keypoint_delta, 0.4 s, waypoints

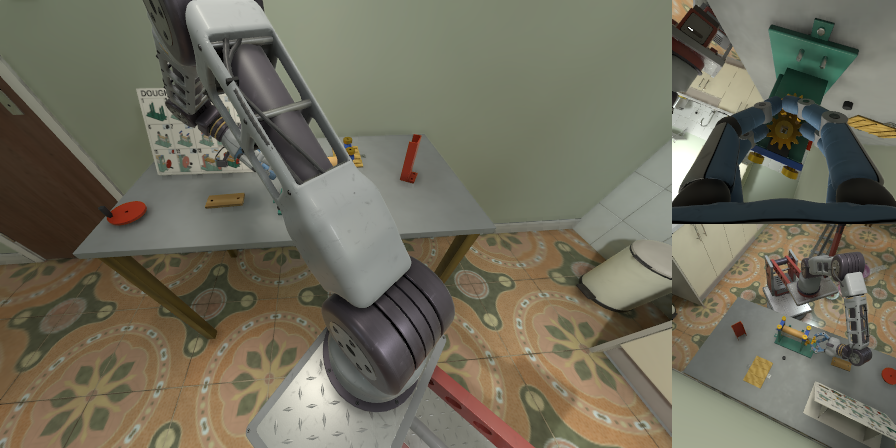R -174 361 550, 76 62 -20, -7 38 92, 0, tips 18 -8 146, 18 5 146, -18 27 147, -18 -28 147. Base. Head -51 47. Camera 480, 0 73 68, 100 0 0

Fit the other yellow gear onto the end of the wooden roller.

R509499501t500502499i500496499m500495499r500505499 B500500500 E501500
